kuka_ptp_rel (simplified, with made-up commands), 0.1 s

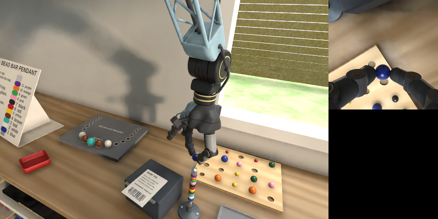R joints 13 50 1 93 -1 37 -70, 765 -150 86, 0 1 -100, 53 85 1, 19, tips 0 -23 176, 30 111 168, 0 19 178, -30 111 168. Torso joints 634. Camera 277 -290 480, 79 42 -44, 48 -88 3

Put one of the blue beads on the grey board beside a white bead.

PTP_REL {A1 -1.83, A2 -0.54, A3 -0.14, A4 0.81, A5 -0.21, A6 -0.24, A7 1.56}
GRIP(4.1)
